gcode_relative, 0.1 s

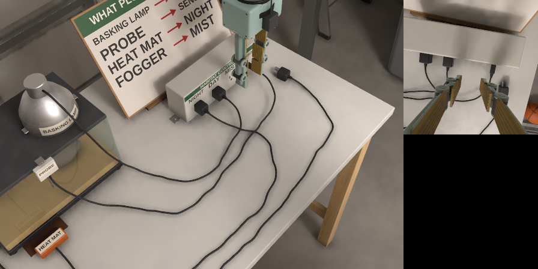R 843 -207 93, 0 0 -100, 3 -100 0, 50. Camera 299 456 943, 46 -41 -79, -71 -70 -6

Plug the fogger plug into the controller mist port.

G91 G1 X-5.1 Y-20.4 Z0.4 A-0.4 B-0.3 C0.4 S50.0
